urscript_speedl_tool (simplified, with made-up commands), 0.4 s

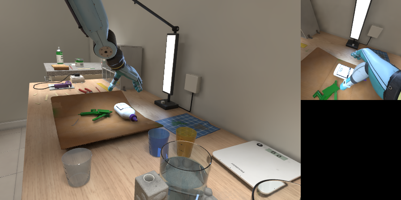R -103 193 742, -24 90 38, 85 0 53, 96, tips 15 -12 123, 21 106 124, 4 106 125, -13 107 122, -28 104 102. Camera 1133, 2 31 95, 100 -6 0

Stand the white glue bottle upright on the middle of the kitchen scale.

speedl(in_tool([-0.045, 0.036, 0.064, -0.01, 0.13, -0.01]), a=5)
rq_move(0)
set_thumb([0.000, 0.000, 0.000])
set_index([0.000, 0.000, 0.000])
set_middle([0.000, 0.000, 0.000])
set_ring([0.000, 0.000, 0.000])
set_little([0.000, 0.000, 0.000])
